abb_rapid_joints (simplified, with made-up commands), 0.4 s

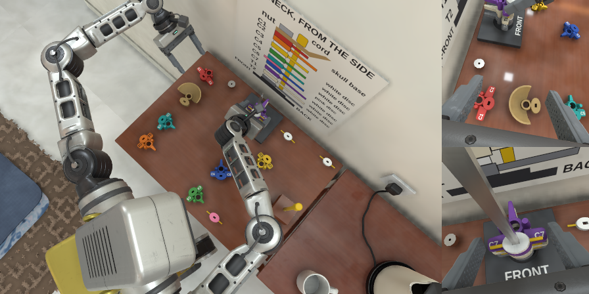R joints 93 -11 -106 71 -128 60 80, 547 174 112, 68 23 -69, 32 -95 0, 80. L joints 102 80 -99 78 133 -83 101, 443 409 186, 18 -65 -73, -96 -27 0, 80. Torso joints 361. Base. Camera 263 -67 1117, 12 19 -97, 86 -52 0
T_ROB_R: MoveAbsJ [93.2,-11.0,-105.5,70.6,-128.5,59.8,80.2], v10, fine, tool0;
T_ROB_R: g_MoveTo 79.8;
T_ROB_L: MoveAbsJ [101.6,80.2,-99.0,77.9,133.2,-83.3,101.4], v10, fine, tool0;
T_ROB_L: g_MoveTo 79.8;
Set_torso [360.5];
Set_base [0.0,0.0,0.0];

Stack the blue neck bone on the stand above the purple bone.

T_ROB_R: MoveAbsJ [95.0,-9.4,-104.6,75.2,-128.2,62.1,81.8], v50, fine, tool0;
T_ROB_L: MoveAbsJ [101.7,80.3,-99.0,78.0,133.1,-83.3,101.4], v10, fine, tool0;
Set_base [0.0,0.1,0.0];
